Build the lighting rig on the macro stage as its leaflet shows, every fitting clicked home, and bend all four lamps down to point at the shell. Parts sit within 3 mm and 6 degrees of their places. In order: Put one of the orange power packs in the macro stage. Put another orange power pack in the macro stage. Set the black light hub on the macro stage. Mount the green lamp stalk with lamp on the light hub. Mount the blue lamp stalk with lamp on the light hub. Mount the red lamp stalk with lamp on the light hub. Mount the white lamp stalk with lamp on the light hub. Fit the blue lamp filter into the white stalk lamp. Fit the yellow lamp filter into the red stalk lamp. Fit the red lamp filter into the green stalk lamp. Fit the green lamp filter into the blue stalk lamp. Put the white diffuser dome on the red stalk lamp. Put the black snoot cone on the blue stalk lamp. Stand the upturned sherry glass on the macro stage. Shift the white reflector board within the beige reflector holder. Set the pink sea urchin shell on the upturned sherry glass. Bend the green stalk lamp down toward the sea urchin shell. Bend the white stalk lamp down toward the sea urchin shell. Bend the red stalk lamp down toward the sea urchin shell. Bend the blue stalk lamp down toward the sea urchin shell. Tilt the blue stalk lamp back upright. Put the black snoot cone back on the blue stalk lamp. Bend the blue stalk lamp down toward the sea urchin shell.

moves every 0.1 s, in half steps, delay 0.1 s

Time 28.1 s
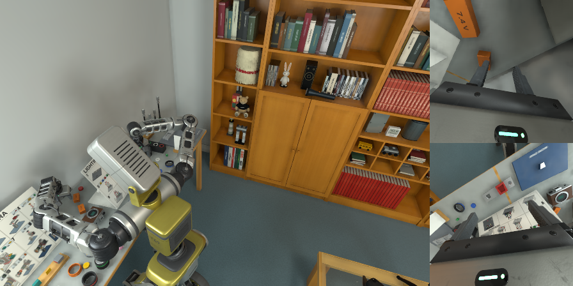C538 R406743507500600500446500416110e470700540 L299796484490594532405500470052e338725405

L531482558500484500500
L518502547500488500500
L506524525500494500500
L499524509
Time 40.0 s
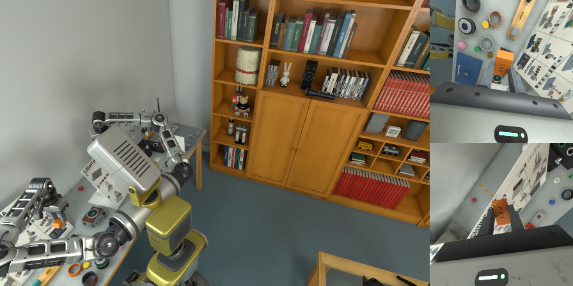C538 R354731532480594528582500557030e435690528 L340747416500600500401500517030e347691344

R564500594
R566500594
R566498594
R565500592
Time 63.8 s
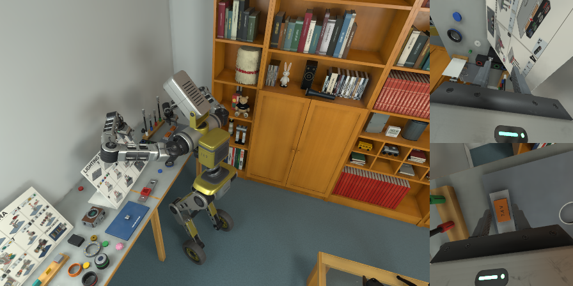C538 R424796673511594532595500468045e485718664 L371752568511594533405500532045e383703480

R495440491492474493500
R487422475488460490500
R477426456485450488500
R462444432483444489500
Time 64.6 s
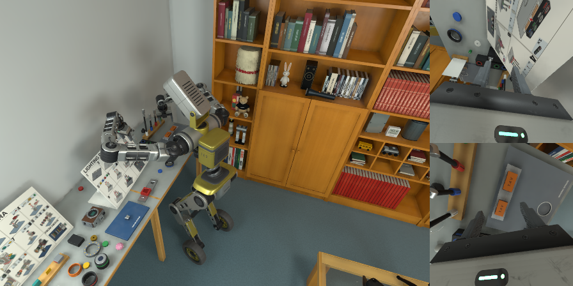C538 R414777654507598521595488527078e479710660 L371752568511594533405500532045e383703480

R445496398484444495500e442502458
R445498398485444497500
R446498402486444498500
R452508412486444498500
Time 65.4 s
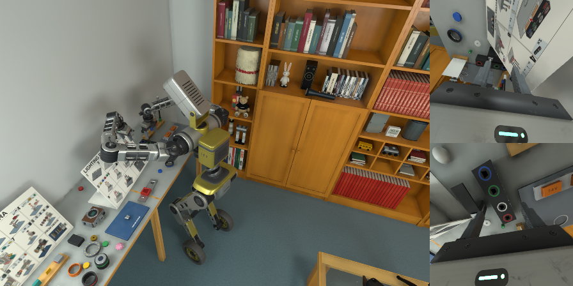C538 R394780616502600503543496590078e458716644 L371752568511594533405500532045e382702480

R500550500496484502500
R500530500
R500510500
hold
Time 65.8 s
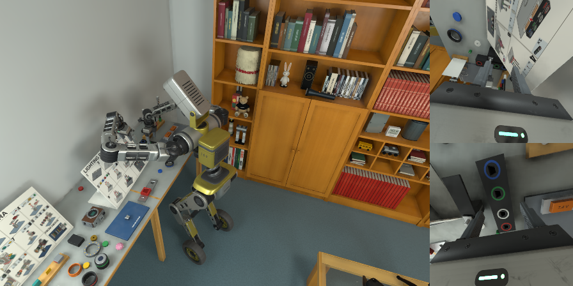C538 R394790616500600500527500596078e459722644 L371752568511594533405500532045e382702480

hold
R500520500
R499540498500502500500
R499550498
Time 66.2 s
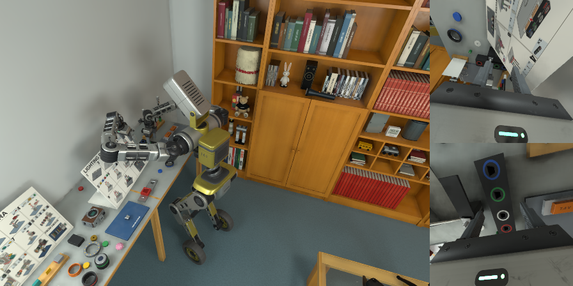C538 R394793616500600500528500596078e459723644 L371752568511594533405500532045e382702480

R500548500
R500540500
R500530500
R500516500
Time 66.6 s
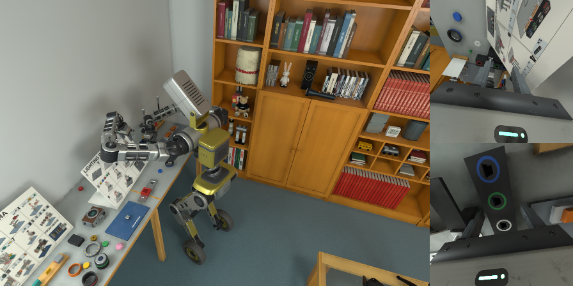C538 R394803616500600500528500596078e458728643 L371752568511594533405500532045e382702480

hold
hold
R500498500500500500460
R500498500500500500460
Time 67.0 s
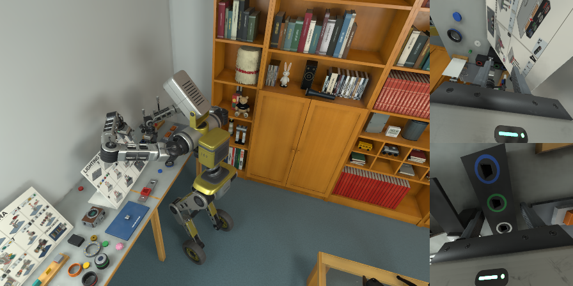C538 R394804616500600500528500596078e458729643 L371752568511594533405500532045e382702480

R500500500500500500460
R500500500500500500490
R500496500500500500490
R499474498500502500490
R497446499500506500500
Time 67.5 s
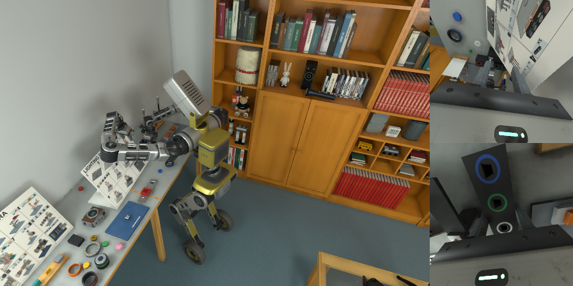C538 R394803616500600500528500596054e458729643 L370752568511594533405500532045e382702480

R500418500500512500500
R501398502499520498500
R502386504501526497500
R507388510501530497500
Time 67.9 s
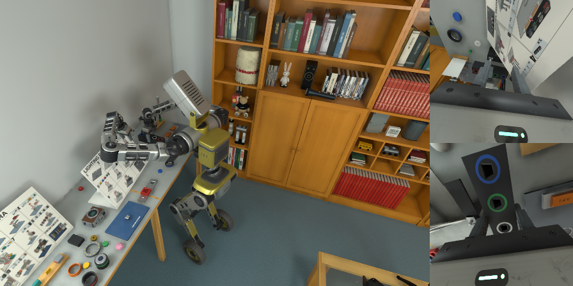C538 R394785616500600500539500592054e459721644 L371752568511594533405500532045e382702480

R527410531501542497500
R545438556501554497500
R556472572501562497500
R560496581501564497500e563488551
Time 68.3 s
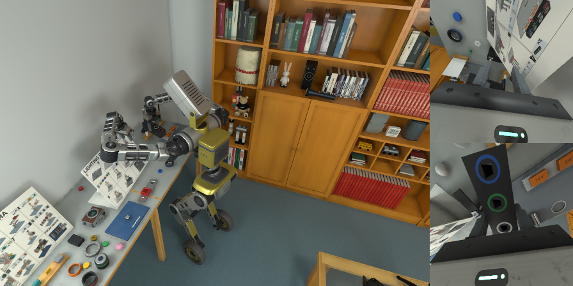C538 R400768624502600500567499574054e465711649 L371752568511594533405500532045e382702480

R557508588501564497500e565494547
R552510590503562496500e559500539
R545512591503562496500e552502531
R540514594503564496500e545506526
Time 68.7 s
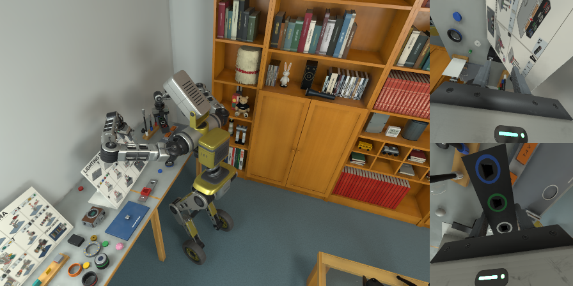C538 R412770643504600500594496535054e478709659 L371752568511594533405500532045e382702480

R533520589503564496500e537506519
R526536576504562495500
R516562548505558497500
R508582520504552498500
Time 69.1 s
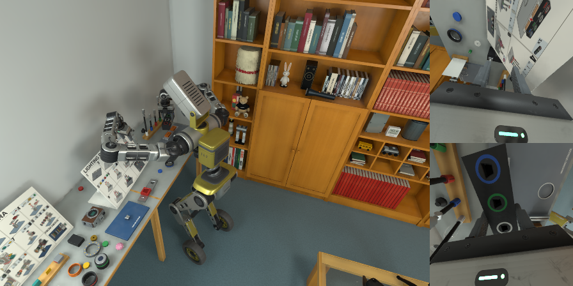C538 R419776660507600500599493488054e486711664 L371752568511594533405500532045e383703480

R503580505502532499500
R500560500502514499500
R499532498
hold
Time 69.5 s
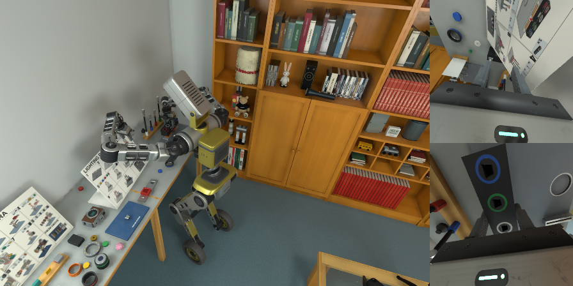C538 R419792662508600500594493468054e485718664 L370752568511594533405500532045e383702480

R500498500
hold
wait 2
R499516498
R499532498
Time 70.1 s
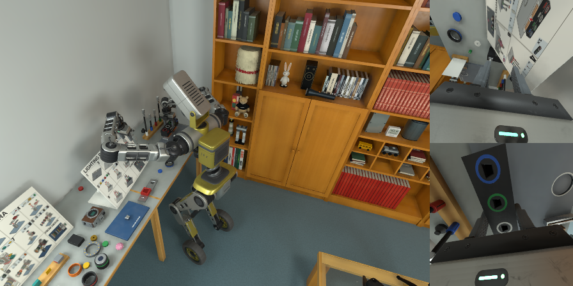C538 R419792662508600500594493468054e485719664 L371752568511594533405500532045e383702480

R501532497
R500518500
R503506501
R505500502
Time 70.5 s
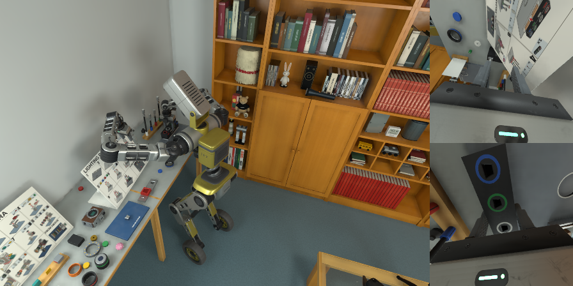C538 R419798661508600500594493468054e484722664 L371752568511594533405500532045e383702480

R508500503
R507500505501500502500
R506500503500500504500
R505500502499498507500
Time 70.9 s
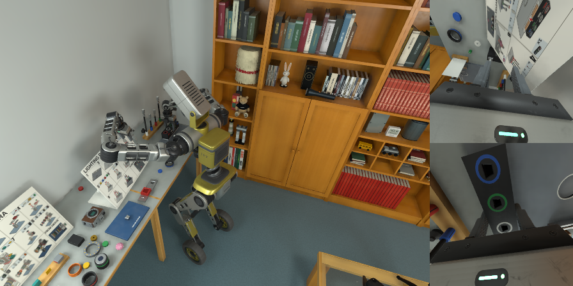C538 R420798662506600500594494468054e485722665 L370752568511594533405500532045e383702480

R504504500500498509500
R502506499501498506500
hold
R502502499500500500500
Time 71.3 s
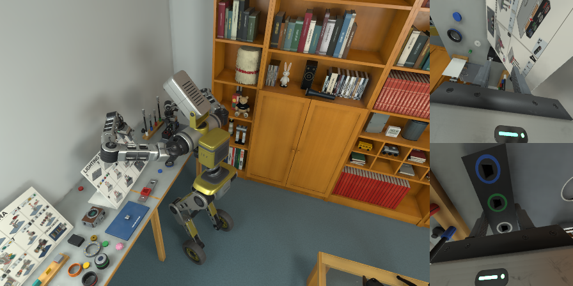C538 R420799662500600500595500468054e489722666 L371752568511594533405500532045e383702480

hold
hold
R500510500
R500520500
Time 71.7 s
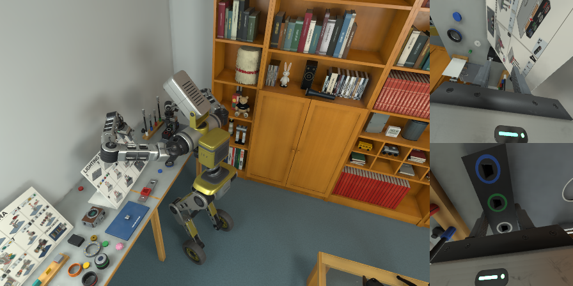C538 R420799662500600500595500468054e489722666 L371752568511594533405500532045e383702480

R500524500
R500530500
R500532500
hold
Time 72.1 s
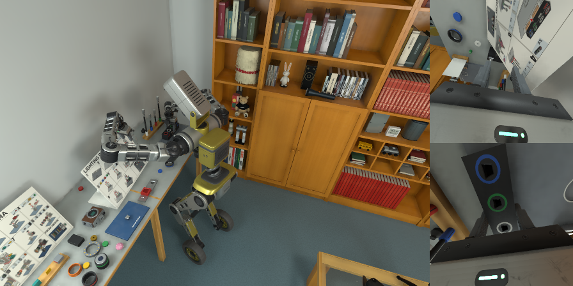C538 R420801662500600500595500468054e488723666 L371751568511594533405500532045e383702480

hold
R500520500
R500512500
R500502500
R500494500
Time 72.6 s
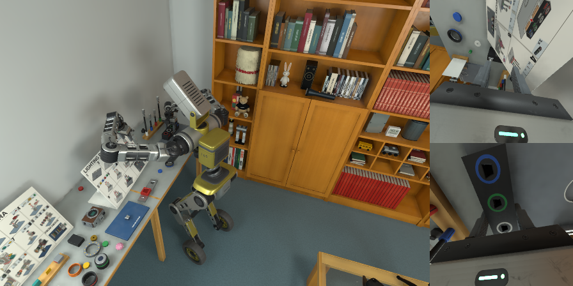C538 R420801662500600500595500468054e488723666 L371752568511594533405500532045e382703480

R500492500
hold
hold
R500494500500500500514
hold
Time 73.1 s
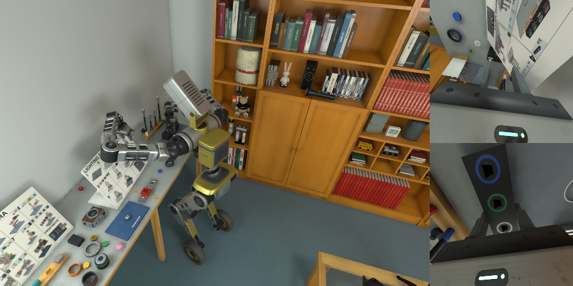C538 R420801662500600500595500468054e489723666 L370752568511594533405500532045e383703480

hold
hold
R502498499
R502478499
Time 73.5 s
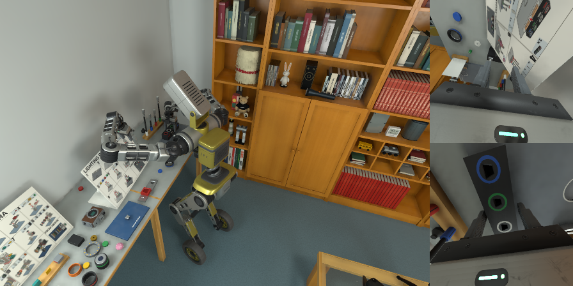C538 R420800662500600500595500468068e489723666 L371752568511594533405500532045e383702480

R500454500
R497440499500504504500
R496432497498510510500
R493416495493522517500
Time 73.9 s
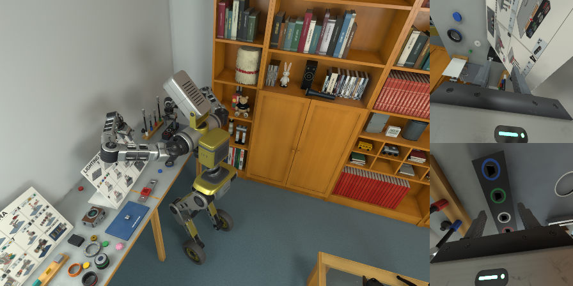C538 R420790661498600500594502466068e491719667 L371752568511594533405500532045e383702480

R487402493491532525500e545458508
R482400487490538528500e541460506
R476404481487538527500
R472408481483536527500
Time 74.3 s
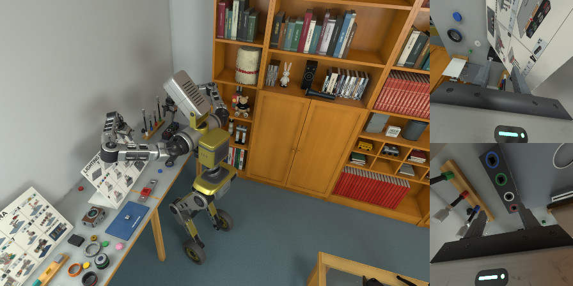C538 R417770659479598496581515444068e499711668 L371752568511594533405500532045e383702480

R468408487481536528500
R467414501481536528500
R464420521478536527500
R462430552477532525500
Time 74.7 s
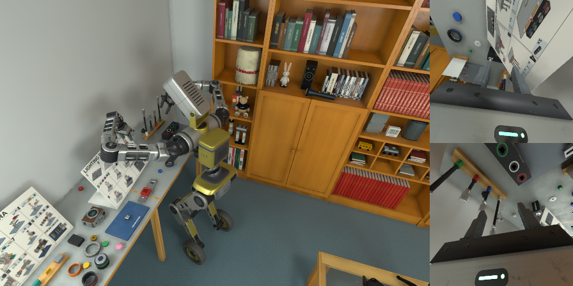C538 R410751658458590492559520422068e505707669 L371752568511594533405500532045e382702480

R458438576477530525500
R457450590478528523500
R458458596479524520500
R458462601478522518500
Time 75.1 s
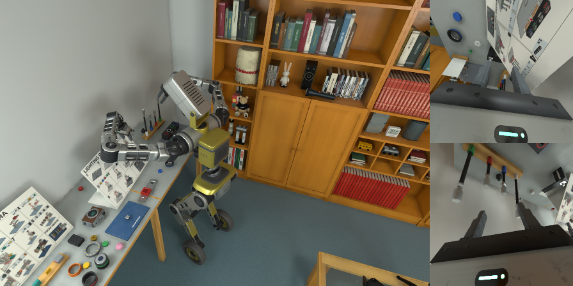C538 R401738674441580488538514408068e504708669 L371752568511594533405500532045e382702480

R460464600476522519500
R463476589478520518500
R469494575483516515500
R481522546491510509500
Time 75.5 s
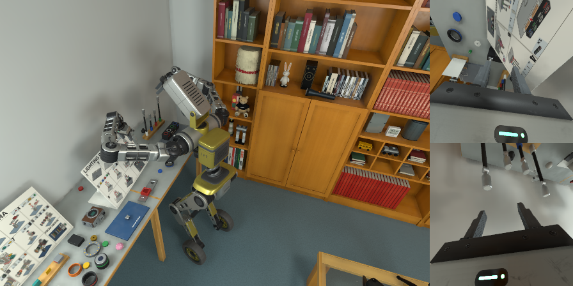C538 R393731695429569485522502403068e494710666 L371752568511594533405500532045e383702480

R493542517
R499532503
hold
R499502498
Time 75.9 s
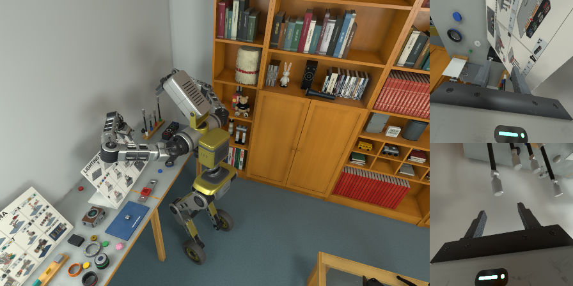C538 R392737699427567485519500402068e490714666 L371752568511594533405500532045e383702480

hold
hold
hold
R500522500
R500542500
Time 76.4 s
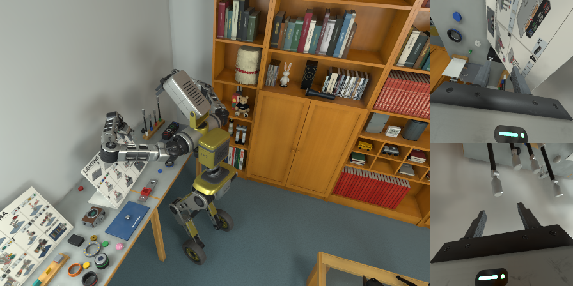C538 R392738698427567486519500402068e490714666 L371752568511594533405500532045e383702480

R503554501
R500552500
R500544500
R500532500
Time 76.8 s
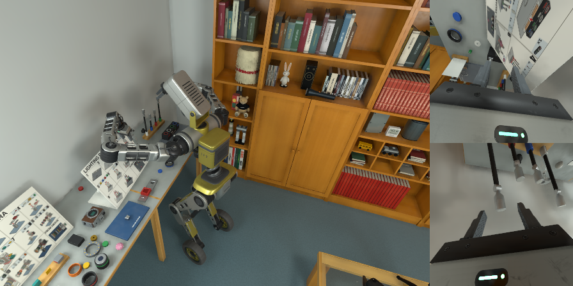C538 R392748699427567486519500402068e492719667 L371752568511594533405500532045e383702480

R500516500
hold
hold
hold
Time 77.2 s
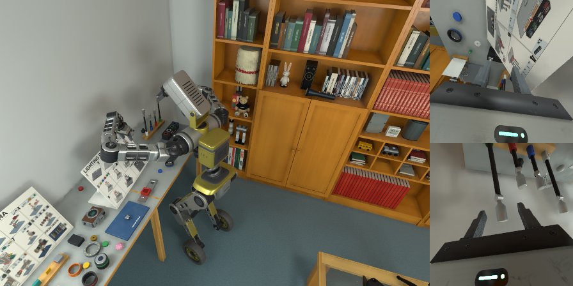C538 R392752698427567486519500402068e492721667 L371752568511594533405500532045e383702480

R502498499500500500460
R500498500500500500460
R501500502500500500460
R500500500500500500465
hold
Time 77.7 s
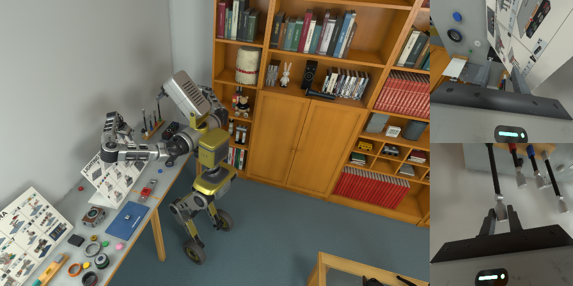C538 R392752698427567486520500402026e492721667 L371752568511594533405500532045e383702480

hold
R500488500
R500466500
R500436500
